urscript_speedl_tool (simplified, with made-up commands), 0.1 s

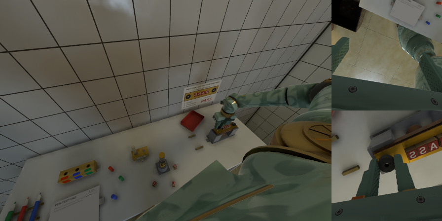R 338 575 424, 0 100 1, 99 0 16, 24. L -550 38 -57, 0 100 0, 85 0 52, 110. Base. Head -31 45. Camera 1488, 0 71 70, 100 0 0

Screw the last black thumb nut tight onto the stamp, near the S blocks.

right: speedl(in_tool([-0.027, -0.008, 0.011, 0.00, 0.00, 0.00]), a=5)
right: rq_move(254)
left: speedl(in_tool([0.000, 0.000, 0.000, 0.00, 0.00, 0.00]), a=5)
left: rq_move(0)
set_base([0.000, 0.000, 0.00])
set_head([0.00, 0.00])
